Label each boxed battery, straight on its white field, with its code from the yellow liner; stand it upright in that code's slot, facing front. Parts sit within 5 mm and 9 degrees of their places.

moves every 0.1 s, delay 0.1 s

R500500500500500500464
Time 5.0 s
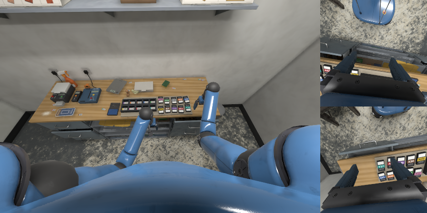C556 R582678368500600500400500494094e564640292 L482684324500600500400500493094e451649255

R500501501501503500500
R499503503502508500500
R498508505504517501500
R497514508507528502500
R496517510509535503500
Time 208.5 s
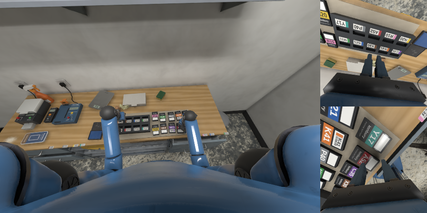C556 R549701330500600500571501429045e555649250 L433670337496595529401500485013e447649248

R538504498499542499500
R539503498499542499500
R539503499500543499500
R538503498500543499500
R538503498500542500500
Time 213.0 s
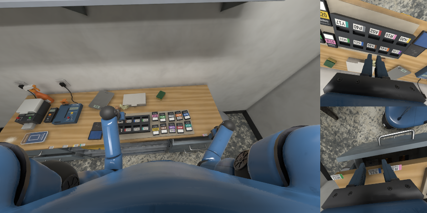C556 R609714320500600500400500492047e559649258 L433670337496595529401500485013e447649248

hold
hold
R500499500500500500496
hold
hold
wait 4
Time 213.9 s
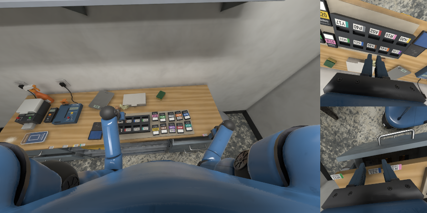C556 R609713320500600500400500492047e559649258 L433670337496595529401500485013e447649248

R500500500500500500496
hold
R500500500500500500496
hold
R500500499500500500496
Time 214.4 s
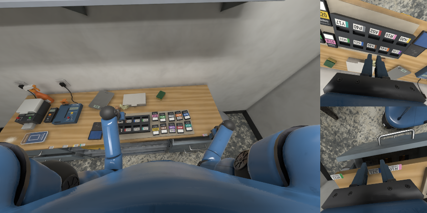C556 R609714321500600500400500492037e559649258 L433670337496595529401500485013e447649248

hold
R500500500
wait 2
R500498499
R500495500
R500488504
R499481510
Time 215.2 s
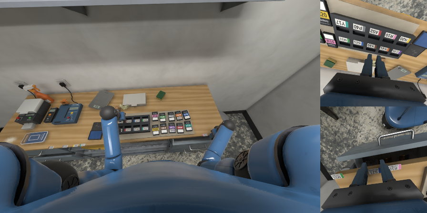C556 R609713320500600500400500492037e559649258 L433670337496595529401500485013e447649248

R499478514
R498480516
R496488512500505500500
R493495508500512500500
R488498509500523500500
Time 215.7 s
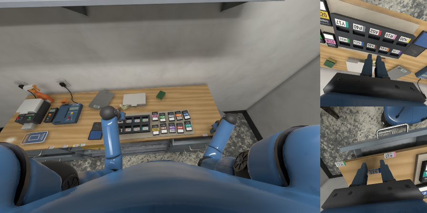C556 R608703327500600500400500495037e562649262 L433670337496595529401500485013e447649248

R483499513500532500500
R479499515500537501500
R478498516500540501500
R478498516500541500500
R478498516500541500500
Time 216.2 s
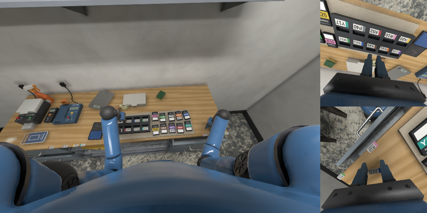C556 R599702334500600500415500552037e561648264 L433670337496595529401500485013e447649248

R478498517501541500500
R477498517501542500500
R477498516500542500500
R478498516500541501500
R478498517501541501500
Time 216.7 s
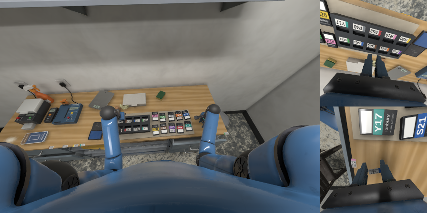C556 R586701343501600500478501597037e560648268 L433670337496595529401500485013e447649248

R478498517501542500500
R478498516500542500500
R478497516500541500500
R478497516500541500500
R478498516500541500500
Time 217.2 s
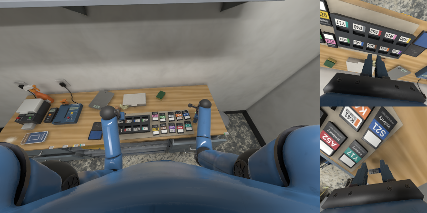C556 R573700352501600500553500585037e559647274 L433670337496595529401500485013e447649248

R479498516500539501500
R480498515501536501500
R486499510501527500500
R491499506500517500500
R496499503500508500500
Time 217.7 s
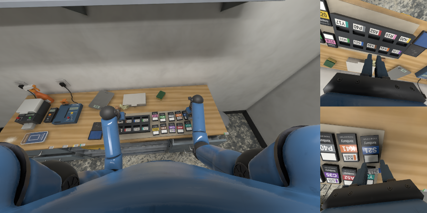C556 R563699360500600500595500533037e557645280 L433670337496596529401500485013e447649248

hold
hold
R499503503
R498506507
R496510511
